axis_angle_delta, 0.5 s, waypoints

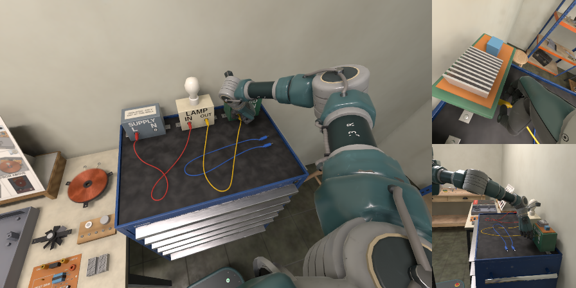R 622 -378 990, 27 14 -95, -22 -95 -20, 1, tips 17 34 106, 19 56 108, 6 45 63, -10 43 56, -22 42 51. Base. Head -25 52. Camera 122 -36 1567, 56 -26 -79, -42 -91 0

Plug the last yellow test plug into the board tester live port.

position: 1.0 0.2 0.1; rotation: 0.28 -0.95 0.15 0.1; gripper: 0.0; thumb: 0.4 2.4 -1.7; index: 0.5 -2.3 -1.8; middle: 0.0 -0.1 0.0; ring: 0.0 0.0 0.0; little: 0.1 0.0 0.1
base: 0.0 0.0 0.0
